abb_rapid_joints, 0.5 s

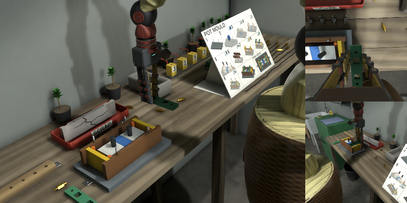R joints 4 8 33 102 -1 37 18, 524 -38 159, 0 -1 -100, -36 -93 1, 31. Torso joints 247. Camera 144 901 693, 32 -81 -49, -94 -33 -7
MoveAbsJ [4.2,8.0,32.7,101.9,-0.7,37.3,17.6], vmax, fine, tool0;
g_MoveTo 30.7;
Set_torso [246.6];

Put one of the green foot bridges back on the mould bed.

MoveAbsJ [-3.6,14.8,31.2,94.3,0.0,39.1,24.8], vmax, fine, tool0;
g_MoveTo 0.0;
